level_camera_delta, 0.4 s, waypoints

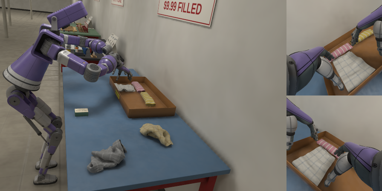R -93 576 1741, -4 98 19, 87 -6 49, 92, tips 15 -6 125, 21 100 126, 4 103 125, -13 100 122. L -138 576 1881, 7 98 -18, -99 5 -14, 92, tips 15 4 125, 21 -102 125, 4 -104 125, -12 -101 121. Base. Camera 694, 5 37 93, 99 -12 0

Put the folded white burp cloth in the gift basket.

R498525513501504503490t500503500i500493500m500492500r500495500 L509524490498498501491t500500500i500508500m500509500r500507500 B500500500
